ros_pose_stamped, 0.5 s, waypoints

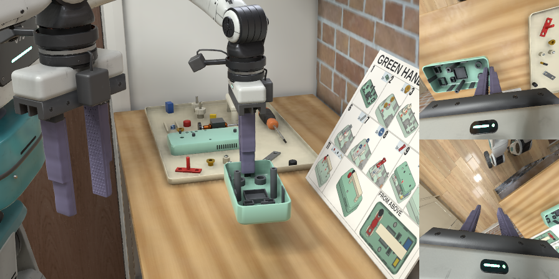R 323 -331 236, 0 0 -100, 52 85 0, 49. L 514 70 100, 0 0 -100, -17 99 0, 5. Base. Camera 529 -1030 574, -7 93 -36, 100 6 -3
right_pose: {position: {x: 0.3233, y: -0.3310, z: 0.2359}, orientation: {x: -0.272, y: -0.962, z: 0.000, w: 0.001}}
right_gripper: {position: 0.0489}
left_pose: {position: {x: 0.5142, y: 0.0698, z: 0.1005}, orientation: {x: -0.084, y: 0.996, z: 0.001, w: 0.000}}
left_gripper: {position: 0.0051}
base: {forward: 0.0000, left: 0.0000, turn_left: 0.000}

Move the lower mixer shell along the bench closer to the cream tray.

right_pose: {position: {x: 0.3228, y: -0.3304, z: 0.2365}, orientation: {x: -0.272, y: -0.962, z: 0.001, w: 0.000}}
left_pose: {position: {x: 0.4037, y: 0.1772, z: 0.0879}, orientation: {x: -0.115, y: 0.993, z: -0.002, w: 0.002}}
left_gripper: {position: 0.0045}
